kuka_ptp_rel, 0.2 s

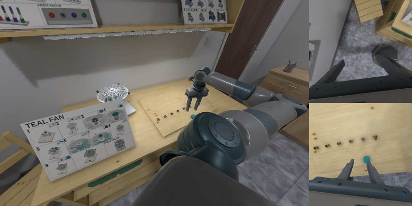R joints 105 126 -99 121 -96 97 40, 183 -664 100, 0 1 -100, -71 -70 -1, 52. L joints 13 116 5 110 121 -98 21, 377 532 386, 0 0 -100, 0 -100 0, 128. Torso joints 670. Base. Head -56 40. Camera 99 -70 605, 43 -63 -64, -83 -56 0

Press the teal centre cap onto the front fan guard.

R: PTP_REL {A1 -0.27, A2 1.71, A3 -1.51, A4 -1.39, A5 -1.25, A6 -1.81, A7 -2.90}
